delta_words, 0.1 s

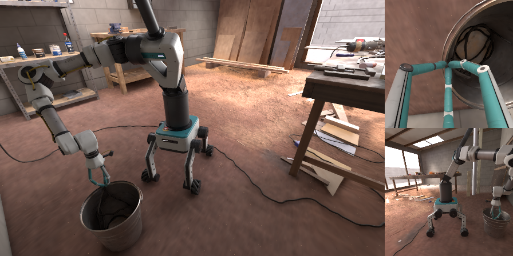R -491 738 656, 0 100 0, 15 0 -99, 4, tips 0 -12 199, 6 2 201, -6 2 201. Base. Camera 1009, -1 52 85, 100 3 0

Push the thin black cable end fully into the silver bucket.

R right 3 up 1 near 5 open 4t500513496i481491492m519490491
